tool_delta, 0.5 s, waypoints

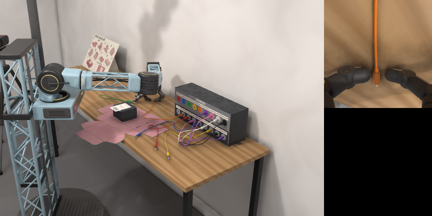R -64 1106 2506, -2 96 27, -99 -5 10, 22, tips 0 -24 157, 30 125 157, 0 21 161, -30 120 161. Base. Camera 1112, 0 42 91, 100 0 0

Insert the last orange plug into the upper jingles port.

R500500500497500501488t500505500i500500499m500494499r500503497 B500500500
